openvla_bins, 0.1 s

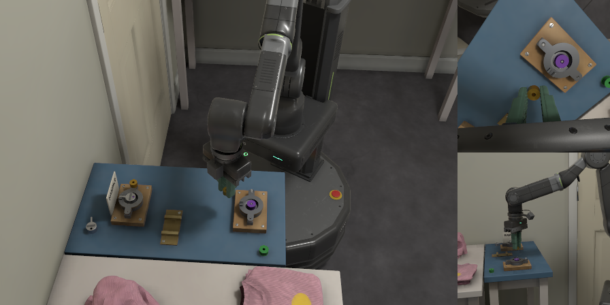R -5 85 1209, 0 69 72, 68 53 -50, 17. Base. Camera 1792, 0 -69 -72

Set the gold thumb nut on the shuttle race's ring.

142 125 134 128 118 119 27 128 128 128
